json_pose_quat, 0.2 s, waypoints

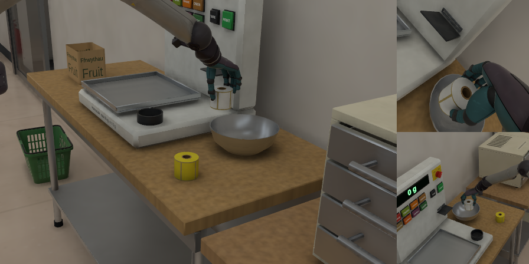R 531 -558 1041, 11 -5 -99, 89 -43 12, 61, tips 15 10 124, 22 86 125, 4 87 125, -13 81 122, -27 82 110. Camera -848 -797 1474, 90 20 -38, 23 -97 2
{"arm": {"position": [0.531, -0.558, 1.041], "rotation": [0.049, 0.846, 0.530, 0.032], "gripper": 0.061, "thumb": [0.015, 0.010, 0.124], "index": [0.022, 0.086, 0.125], "middle": [0.004, 0.087, 0.125], "ring": [-0.013, 0.081, 0.122], "little": [-0.027, 0.082, 0.110]}}

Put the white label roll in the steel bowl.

{"arm": {"position": [0.531, -0.612, 1.014], "rotation": [0.057, 0.890, 0.451, 0.027], "gripper": 0.047, "thumb": [0.016, 0.040, 0.119], "index": [0.020, 0.069, 0.123], "middle": [0.004, 0.077, 0.123], "ring": [-0.012, 0.078, 0.122]}}
